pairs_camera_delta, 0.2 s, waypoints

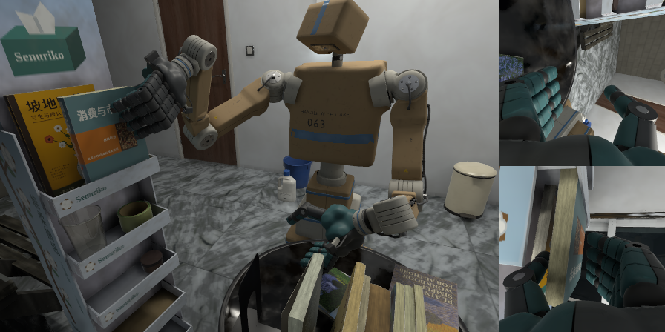R -290 -117 648, -58 72 -37, 75 31 -58, 68, tips 0 -74 181, 43 20 180, 14 20 180, -14 20 180, -43 20 180. L 161 205 791, -60 37 71, -51 -86 2, 89, tips 0 59 181, 43 -56 184, 14 -56 184, -14 -56 184, -43 -56 184. Camera 1278, -6 -91 -40

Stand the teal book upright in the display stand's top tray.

R: position x=+0 y=-15 z=-1 rotation rx=-1.3 ry=-0.3 rz=+0.8 grip=+3 thumb thumb_x=+0 thumb_y=-2 thumb_z=+0 index index_x=+0 index_y=+0 index_z=+0 middle middle_x=+0 middle_y=+0 middle_z=+0 ring ring_x=+0 ring_y=+0 ring_z=+0 little little_x=+0 little_y=+0 little_z=+0 | L: position x=+0 y=+0 z=+0 grip=+1 thumb thumb_x=+0 thumb_y=+1 thumb_z=+0 index index_x=+0 index_y=+0 index_z=+0 middle middle_x=+0 middle_y=+0 middle_z=+0 ring ring_x=+0 ring_y=+0 ring_z=+0 little little_x=+0 little_y=+0 little_z=+0
